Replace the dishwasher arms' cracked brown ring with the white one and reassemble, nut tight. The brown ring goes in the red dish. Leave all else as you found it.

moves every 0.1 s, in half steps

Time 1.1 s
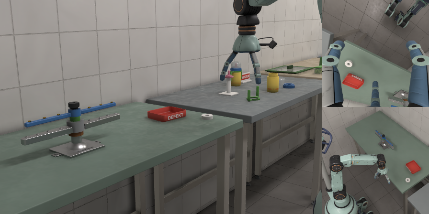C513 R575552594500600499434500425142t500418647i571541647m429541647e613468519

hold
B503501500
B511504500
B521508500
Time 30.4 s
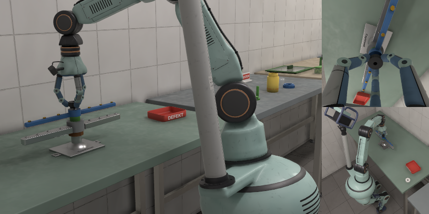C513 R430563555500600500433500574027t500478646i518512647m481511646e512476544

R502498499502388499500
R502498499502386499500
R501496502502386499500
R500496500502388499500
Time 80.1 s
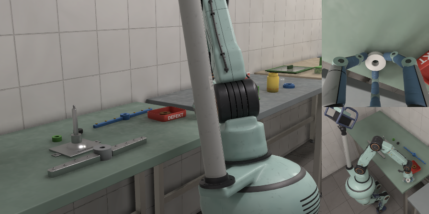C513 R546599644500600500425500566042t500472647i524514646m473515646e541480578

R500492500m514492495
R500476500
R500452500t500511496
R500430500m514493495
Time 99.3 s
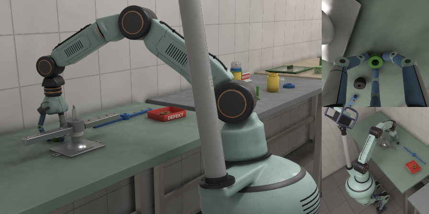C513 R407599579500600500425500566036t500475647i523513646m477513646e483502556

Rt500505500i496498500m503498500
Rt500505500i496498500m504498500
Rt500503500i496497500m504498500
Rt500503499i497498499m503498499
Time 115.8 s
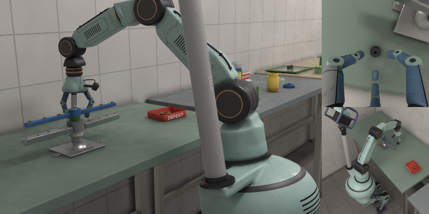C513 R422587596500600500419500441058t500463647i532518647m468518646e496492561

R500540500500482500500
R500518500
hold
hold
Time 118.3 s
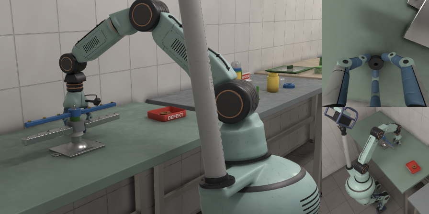C513 R422599596500600500422500437031t500479647i521512647m478513646e492496563

Rt500502499i497498499m502499499
Rt500507497i491494496m508495497
Rt500511494i485491492m515492493
Rt500513493i484490491m516491492
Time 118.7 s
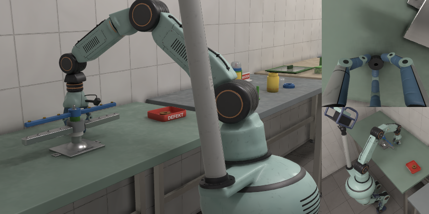C513 R422599596500600500422500437028t500481646i519511646m479512646e492496563

R500498500500498500500t500513494
R500484500500492500500
R500466500500484500500t500512495i484491492
R500444500500470500500
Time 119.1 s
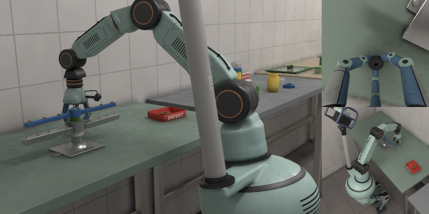C513 R422594596500600500428500430027t500481646i519511646m480512646e493495562

R500424500500460500500
R502406499500454500500
R502398496500448500500
R502402487502440499500
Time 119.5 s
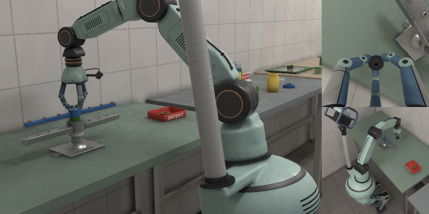C513 R422573595499600500458500409027t500481646i519511646m480512646e498490560

R503410477502432499500
R506430464501428497500
R509448453499426498500
R512466442499426498500
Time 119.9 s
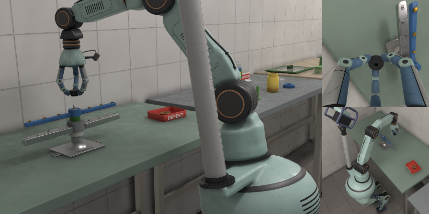C513 R423559587500600500511500401027t500481646i519511646m480512646e503484555

R513478436500426500500
R514490431500428500500
R514496426502426499500
R515500423501426497500
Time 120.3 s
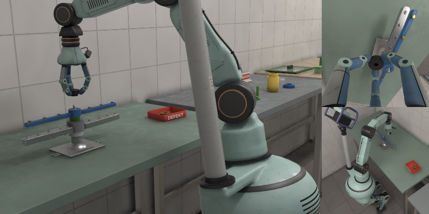C513 R426557572500600501562501421027t500481646i519511646m480512646e508479549

R514500426499428498500
R514500431500432500500
R512500439500440500500
R509508457499458498500
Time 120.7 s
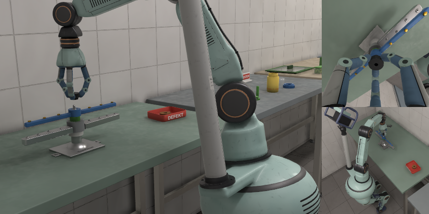C513 R429557557500600501591501459027t500481646i519511646m480512646e513475544

R504514476497476499500
R501512490498490501500
R501504497500498500500
hold
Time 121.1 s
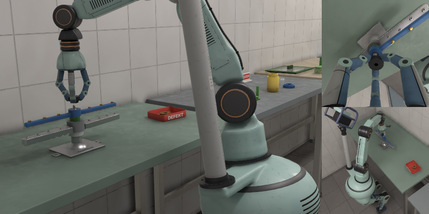C513 R430559555500600501594500465027t500481646i519511646m480512646e513475544

Ri484492492m514490493
R498500501
R498506504
R496512505t500510496i486493494m513493495
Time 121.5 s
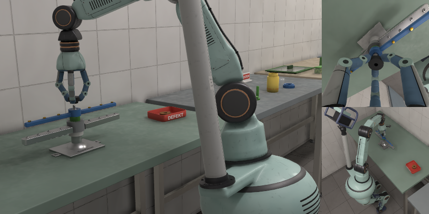C513 R430560556500600500594500465027t500481646i519512646m479511646e513475544

R495514503t500508497i489495495m510494496
R497512502
R500512500i489494495m511494495
R500512500500502500500t500509496i489493495m512494495
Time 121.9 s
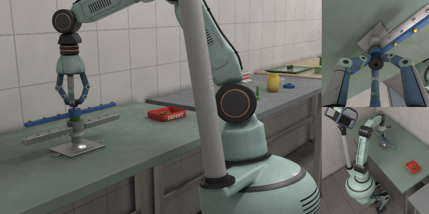C513 R429563556500600500594500465028t500480646i519512646m479512646e512476544

R500508500500518500500t500508496i490493495m511494495
R500502500500542500500i489493495m512493495
R500502500498572501500t500510496i486493494m513492494
R498502501498598501500t500511495i484492492m514491493
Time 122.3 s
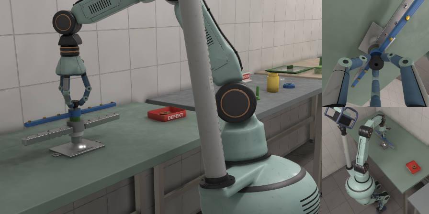C513 R429563556500600500573500431028t500481646i520511646m480513646e512476544

R498502501500610500500t500512495i483492492m514490493
R497502499500612500500
R497502499499614503500
R497502499499614503500
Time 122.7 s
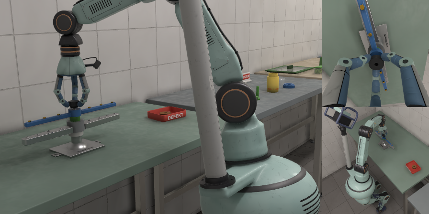C513 R430563556500600500498500400027t500481646i520511646m481513645e512476544

R497502499498612501500
R497502499498612501500
R496502500500612500500
R495502499500612500500
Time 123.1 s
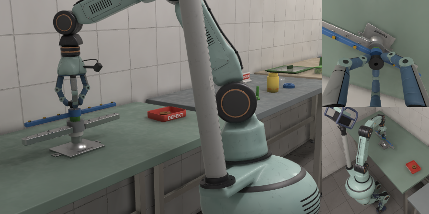C513 R430564556501600501424501435027t500480646i521510646m481512645e512476544

R496502500498612501500i481494492m511489494
R496502500499612503500
R496502500499612503500
R497502502499612503500
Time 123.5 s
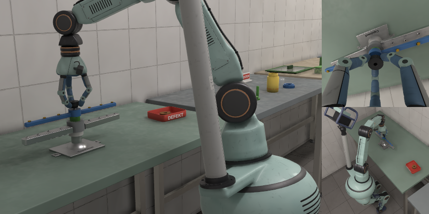C513 R430564555500600500401500512027t500479646i520510646m480511645e512476544

R495502503498612501500
R495502503498612501500
R498502504498614501500
R498502504501614502500i484495492m513492493
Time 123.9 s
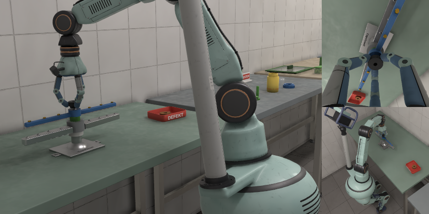C513 R430564555500600500443500582027t500479647i519510646m480510645e512476544

R498502504501612502500
R499502503498612501500
R500502504498612501500
R499502503500612500500
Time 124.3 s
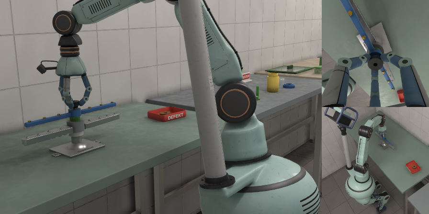C513 R429564555500600500522500598027t500479647i519510646m479510645e512476544

R501502502500612500500
R501502502500612500500
R503502501500612500500
R503502501500610500500
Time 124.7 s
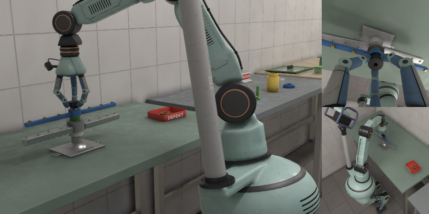C513 R429564555500600500587500549027t500480646i519511646m479511645e512476544

R503502501500590500500
R503502501500566500500
R502502499500538500500t500514494i485493493m514492494
hold
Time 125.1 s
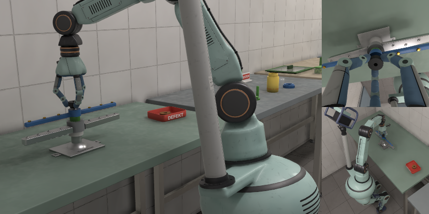C513 R429564556500600500600500510027t500480646i519511646m479511645e512476544

hold
hold
Rt500507497i492496497m507496497
R503502498502494499500t500499500i499500500m500499500
R503502498502484499500t500498500i502501500m498501500
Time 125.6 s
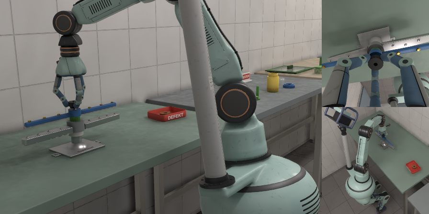C513 R429564556500600501599500512030t500478647i520511646m479511645e512476544

R502502499500470500500t500496500i503502500m496502500
R502502499500436500500t500492500i506504500m494505501
R500500500502404499500t500492500i506504500
R500498500502390499500i504502500m498502501
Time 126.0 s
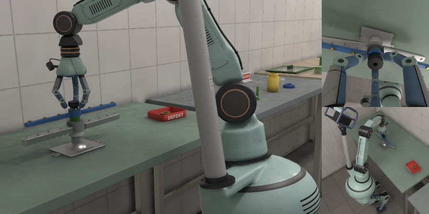C513 R430564555500600501579500562044t500470647i526515646m473515646e512476544

R500500500501390497500t500499500i501501500
R500500500500390500500
R500500500500388500500
R500498500502386499500
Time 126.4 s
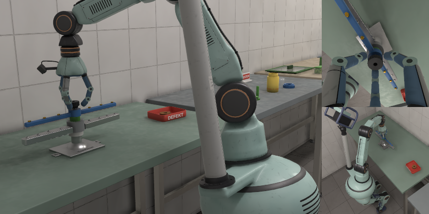C513 R430564555500600500508500600044t500470647i526515646m474515647e512476544

R500500500502386499500
R500500500502388499500
R500500500502390499500
R500500500499388498500
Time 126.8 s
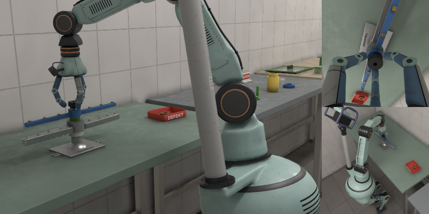C513 R430564555500600501431499572044t500470647i526515646m474515647e512476544

R500500500499388498500
R500500500502388499500
R500498500502388499500
R500498500502388499500
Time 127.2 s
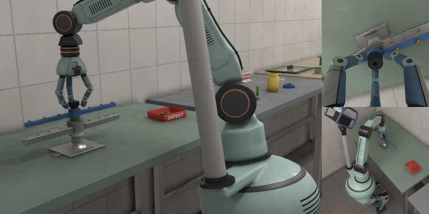C513 R430564555500600500400500498044t500470647i526515646m474515647e512476544

R500500500500388500500
R500500500500388500500
R500500500502390499500
R500500500502388499500
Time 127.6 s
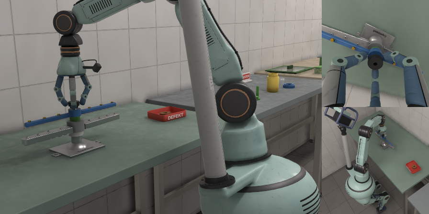C513 R430564555500600500434500425044t500470647i526515646m474515647e512476544

R500500500502386499500
R500500500502388499500
R500500500502388499500
R500500500500388500500
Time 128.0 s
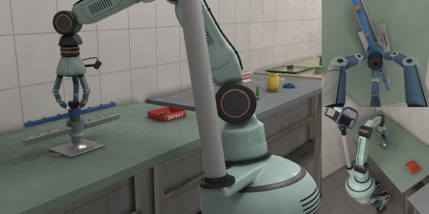C513 R430564555500600501512500401044t500470647i526515646m474515647e512476544

R500500500500388500500
R500500500502388499500
R500498500502390499500
R500498500500402500500
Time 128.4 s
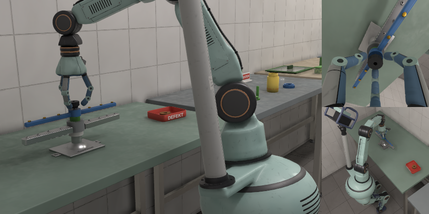C513 R430563555500600500581500442044t500470647i526515646m474515647e512476544

R500500500500422500500
R500500500500456500500
R500500500500484500500
hold
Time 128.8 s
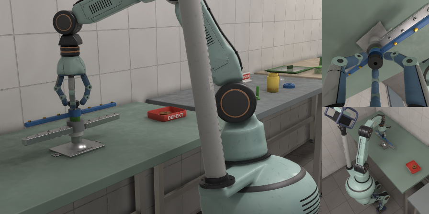C513 R430563555500600500594500467044t500470647i526515646m474515647e512476544

hold
R500500500500504500500t500505500i497498500m504498500
hold
R500500500500504500500t500505500i497498500m505498500
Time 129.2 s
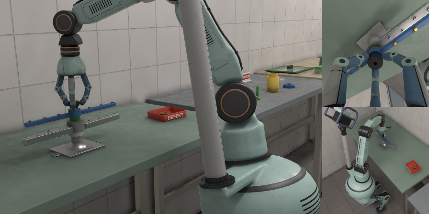C513 R430563555500600500594500465037t500474647i524514646m477513647e512476544

R500500500500506500500t500505500i496498500m505498500
R500500500500512500500t500505500m504498500
R500500500500522500500t500501500i497498500m504497500
R500500500500556500500i496498501m500499500
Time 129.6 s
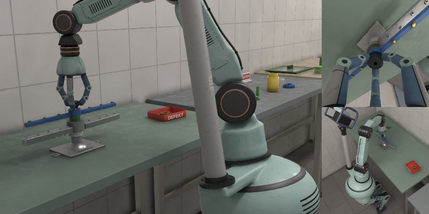C513 R430563555500600500587500452031t500477647i521512646m480512647e512476544

R500500500500592500500i496498500
R500500500498608501500t500505498i497499499m504497498
R500502500498612501500t500510496i492496495m511493495
R500500500500612500500t500515494i486493492m517489491
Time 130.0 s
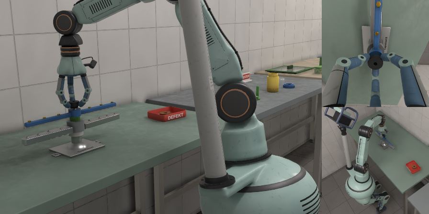C513 R430564555500600500527500404029t500478646i520511646m481512647e512476544

R500500500500612500500t500515494i484492492m518489491
R500500500498614501500
R500498500498614501500
R500500500500612500500
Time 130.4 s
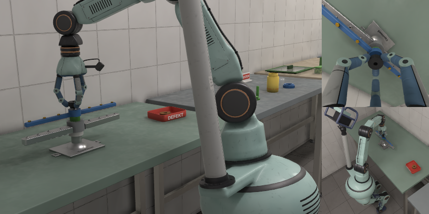C513 R430564556500600500446500416028t500479646i520511646m482512646e512476544

R500500500500610500500
R500498500498612501500
R500500500498612501500
R500500500498612501500
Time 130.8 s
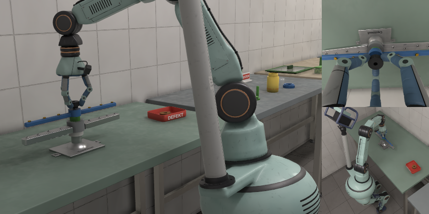C513 R430564555500600500401500483028t500479646i520511646m482512646e512476544

R499500498498612501500
R500500500498614501500
R500500500498612501500
R500500500500612500500i484493492m516488491
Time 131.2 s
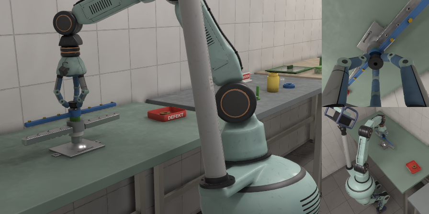C513 R430564555500600500422500562028t500479646i520511646m482512646e512476544

R500498500500612500500
R498500501499612503500
R498500501499614503500
R500498500498612501500
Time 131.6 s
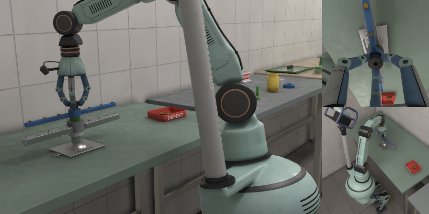C513 R430564555500600500493500600028t500479646i519511646m481511646e512476544

R500500500500612500500
R500500500500612500500
R500498500499612503500
R501500502499614503500
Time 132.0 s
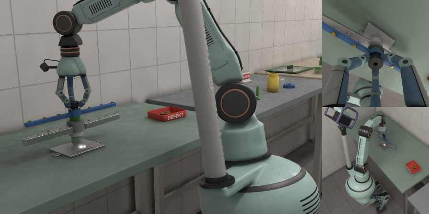C513 R430564555500600500570500572028t500479646i519511646m481511646e512476544

R500500500500612500500
R500500500500598500500
R500500500500582500500
R500498500500550500500t500511496i487493494m514491493
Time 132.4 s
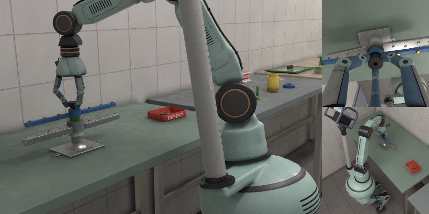C513 R430564555500600500599500512028t500479646i519511646m481511646e512476544

R500500500500518500500t500509496i489495495m512492494
hold
hold
R500500500500498500500t500505499i494497498m506496498
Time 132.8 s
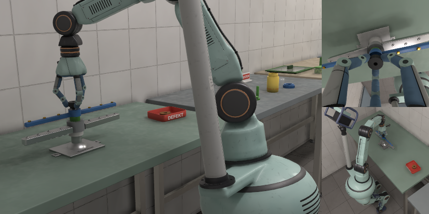C513 R430564555500600500600500509028t500478646i519511646m481511646e512476544

R500498500500494500500t500501500i499500500m501500500
R500500500500486500500t500498500i502501500m498501500
R500500500500472500500t500496500i504502500m497502500
R500500500502438499500t500492500i506503500m494504500
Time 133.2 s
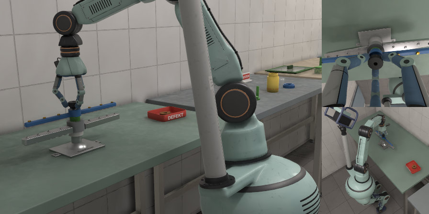C513 R430564555500600500596500527034t500475647i522513646m478513647e512476544

R500500500502406499500i506503500m495503500
R500500500500392500500t500496500i503501500
R500500500500388500500i501500500
R500500500502388499500
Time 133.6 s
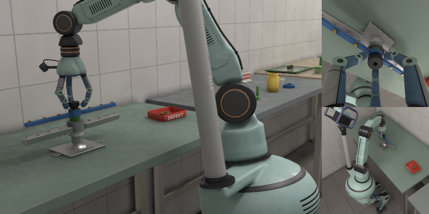C513 R430564555500600500547500588044t500470647i526515646m474515647e512476544

R500500500502388499500
R500500500500390500500
R500500500500388500500
R500500500502386499500
